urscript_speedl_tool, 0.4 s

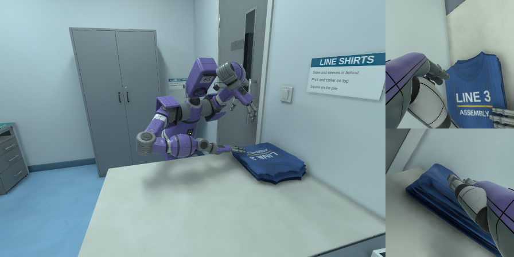R 206 508 977, 42 90 11, 87 -43 24, 30, tips 55 104 74, 27 144 97, 4 153 102, -18 142 101. L 241 206 895, 12 86 49, -76 -24 60, 96, tips 15 12 123, 21 -106 124, 4 -106 126, -12 -107 121. Base. Camera 1334, -1 30 95, 100 2 0

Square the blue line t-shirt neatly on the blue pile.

speedl(in_tool([0.066, 0.001, 0.000, 0.00, 0.01, -0.02]), a=5) # right
rq_move(176) # right
set_thumb([0.000, 0.000, 0.000]) # right
set_index([0.000, 0.000, 0.000]) # right
set_middle([0.000, 0.000, 0.000]) # right
set_ring([0.000, 0.000, 0.000]) # right
speedl(in_tool([0.000, 0.000, 0.000, 0.00, 0.00, 0.00]), a=5) # left
rq_move(0) # left
set_thumb([0.000, 0.000, 0.000]) # left
set_index([0.000, 0.000, 0.000]) # left
set_middle([0.000, 0.000, 0.000]) # left
set_ring([0.000, 0.000, 0.000]) # left
set_base([0.000, 0.000, 0.000])
